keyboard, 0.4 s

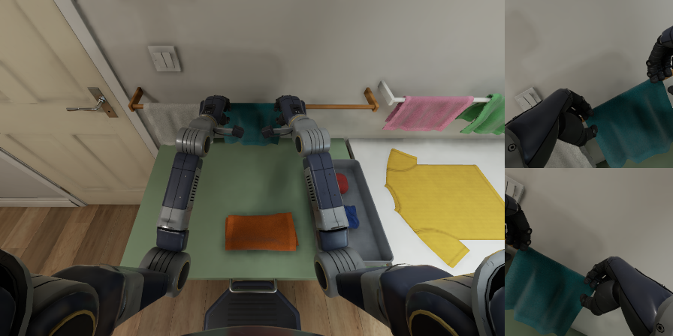R 86 469 546, -21 79 58, 0 -59 81, 20, tips 15 31 124, 21 65 125, 4 66 125, -12 65 122, -28 67 109. L -85 468 545, 21 79 58, 0 59 -81, 18, tips 15 -32 124, 21 -65 125, 4 -65 125, -12 -65 121, -28 -67 109. Base. Head 0 55. Camera 1559, 0 82 57, 100 0 0

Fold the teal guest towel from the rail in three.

R> d1 r34 w41 i7 x14 thumb 1 13 -4 index 0 -7 -2 middle 0 -2 -1 ring 0 -1 0 little 0 -2 0 L> r33 w41 i7 x4 index 0 1 0 middle 0 1 -1 ring 0 1 0 little 0 1 0
